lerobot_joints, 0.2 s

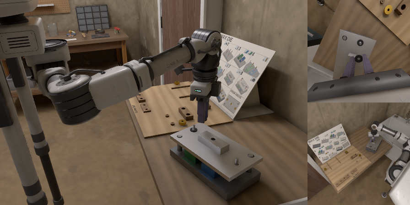R joints 86 97 -79 102 99 -100 -117, 651 -279 145, 0 0 -100, 72 70 0, 23. Torso joints 614. Base. Camera 305 -868 519, 28 86 -43, 94 -33 -5
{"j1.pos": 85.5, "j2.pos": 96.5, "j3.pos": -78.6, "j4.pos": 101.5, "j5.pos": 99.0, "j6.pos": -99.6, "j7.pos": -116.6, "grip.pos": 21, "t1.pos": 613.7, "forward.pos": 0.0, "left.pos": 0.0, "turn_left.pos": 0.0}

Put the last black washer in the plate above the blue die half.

{"j1.pos": 85.9, "j2.pos": 96.3, "j3.pos": -79.6, "j4.pos": 93.1, "j5.pos": 96.8, "j6.pos": -99.8, "j7.pos": -125.8, "grip.pos": 0, "t1.pos": 615.0, "forward.pos": -0.2, "left.pos": -0.1, "turn_left.pos": 0.0}
